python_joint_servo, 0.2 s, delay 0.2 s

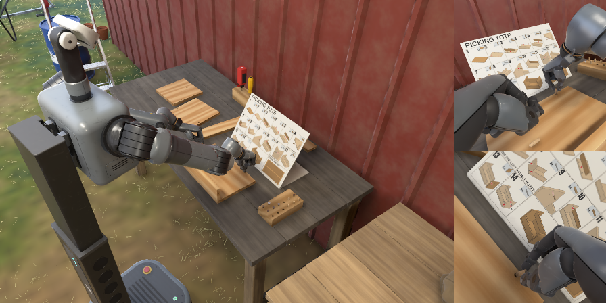R joints 49 29 -90 58 20 -38 82, 652 -139 832, -1 -9 -100, 100 2 -1, 0, tips 17 37 124, 24 56 124, 6 44 68, -13 41 61. L joints 22 44 -54 96 54 -21 23, 546 63 921, -5 -49 -87, -89 42 -19, 0, tips 38 -63 102, 25 -43 65, 6 -41 65, -13 -38 59. Torso joints 838. Base. Camera -321 -970 2048, 54 53 -66, 69 -72 -1
right.servo_j([0.863, 0.498, -1.568, 1.009, 0.351, -0.660, 1.431])
right.gripper.move(0.000)
right.move_thumb(0.017, 0.037, 0.124)
right.move_index(0.024, 0.056, 0.124)
right.move_middle(0.006, 0.044, 0.068)
right.move_ring(-0.013, 0.041, 0.061)
left.servo_j([0.382, 0.765, -0.942, 1.669, 0.934, -0.367, 0.406])
left.gripper.move(0.000)
left.move_thumb(0.038, -0.063, 0.102)
left.move_index(0.025, -0.043, 0.065)
left.move_middle(0.006, -0.041, 0.065)
left.move_ring(-0.013, -0.038, 0.059)
torso.move(0.838)
base.move(0.000, 0.000, 0.000)

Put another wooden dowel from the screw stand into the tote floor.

right.servo_j([0.854, 0.474, -1.570, 0.966, 0.343, -0.639, 1.433])
right.move_thumb(0.018, 0.041, 0.122)
right.move_index(0.024, 0.051, 0.123)
right.move_middle(0.006, 0.044, 0.067)
left.servo_j([0.383, 0.764, -0.943, 1.668, 0.934, -0.367, 0.406])
left.move_thumb(0.037, -0.065, 0.102)
left.move_ring(-0.013, -0.038, 0.060)
